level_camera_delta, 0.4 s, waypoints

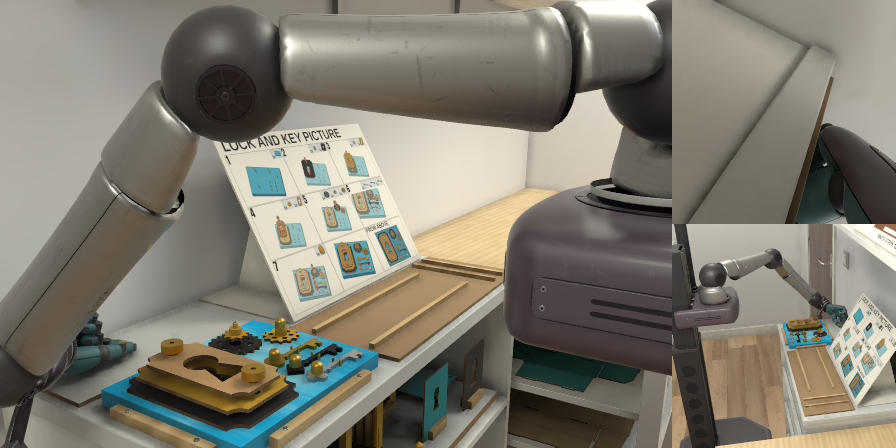R -279 331 770, 58 28 77, -80 4 59, 2, tips 15 34 125, 16 58 126, 6 44 69, -10 41 61, -21 40 55. Base. Camera 346, 0 22 98, 100 0 0

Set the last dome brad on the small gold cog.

R500496500495500504498t501505499i501495499m500500500r500500500l500500500 B500500500
